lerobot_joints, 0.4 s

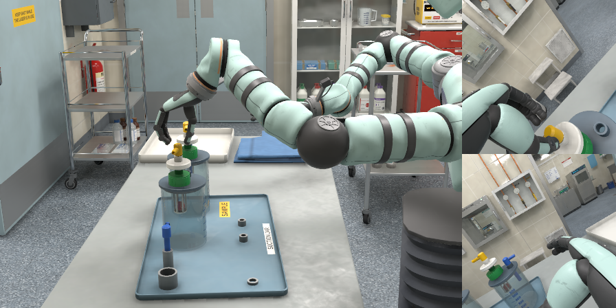R joints 87 81 -94 130 -8 -42 -153, 522 -124 203, 34 91 -24, 94 -35 0, 81, tips 13 -28 91, 18 107 92, 3 108 93. L joints 84 53 -42 79 88 -103 75, 657 237 251, 4 -1 -100, -99 -11 -4, 27, tips 13 -19 105, 17 -59 105, 4 -59 105. Torso joints 235. Base. Camera 222 1432 620, 25 -92 -30, -97 -25 -2
{"right_j1.pos": 87.5, "right_j2.pos": 80.8, "right_j3.pos": -94.1, "right_j4.pos": 129.7, "right_j5.pos": -7.6, "right_j6.pos": -42.4, "right_j7.pos": -153.2, "right_grip.pos": 100, "right_thumb_x.pos": 12.8, "right_thumb_y.pos": -28.5, "right_thumb_z.pos": 91.4, "right_index_x.pos": 18.2, "right_index_y.pos": 107.3, "right_index_z.pos": 92.2, "right_middle_x.pos": 3.5, "right_middle_y.pos": 107.9, "right_middle_z.pos": 93.3, "left_j1.pos": 83.5, "left_j2.pos": 52.8, "left_j3.pos": -42.0, "left_j4.pos": 78.6, "left_j5.pos": 87.9, "left_j6.pos": -103.4, "left_j7.pos": 75.1, "left_grip.pos": 33, "left_thumb_x.pos": 12.8, "left_thumb_y.pos": -19.4, "left_thumb_z.pos": 104.8, "left_index_x.pos": 17.2, "left_index_y.pos": -58.9, "left_index_z.pos": 105.3, "left_middle_x.pos": 3.8, "left_middle_y.pos": -58.9, "left_middle_z.pos": 105.3, "t1.pos": 234.6, "forward.pos": 0.0, "left.pos": 0.0, "turn_left.pos": 0.0}

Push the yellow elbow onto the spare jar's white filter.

{"right_j1.pos": 87.5, "right_j2.pos": 80.8, "right_j3.pos": -94.1, "right_j4.pos": 129.7, "right_j5.pos": -7.6, "right_j6.pos": -42.4, "right_j7.pos": -153.2, "right_grip.pos": 100, "right_thumb_x.pos": 12.6, "right_thumb_y.pos": -28.0, "right_thumb_z.pos": 92.0, "right_index_x.pos": 18.2, "right_index_y.pos": 107.3, "right_index_z.pos": 92.2, "right_middle_x.pos": 3.5, "right_middle_y.pos": 107.9, "right_middle_z.pos": 93.2, "left_j1.pos": 88.2, "left_j2.pos": 50.2, "left_j3.pos": -46.5, "left_j4.pos": 74.6, "left_j5.pos": 90.3, "left_j6.pos": -113.4, "left_j7.pos": 90.4, "left_grip.pos": 33, "left_thumb_x.pos": 12.8, "left_thumb_y.pos": -20.2, "left_thumb_z.pos": 104.8, "left_index_x.pos": 17.2, "left_index_y.pos": -59.0, "left_index_z.pos": 105.2, "left_middle_x.pos": 3.8, "left_middle_y.pos": -59.7, "left_middle_z.pos": 105.3, "t1.pos": 234.6, "forward.pos": 0.0, "left.pos": -0.1, "turn_left.pos": 0.0}
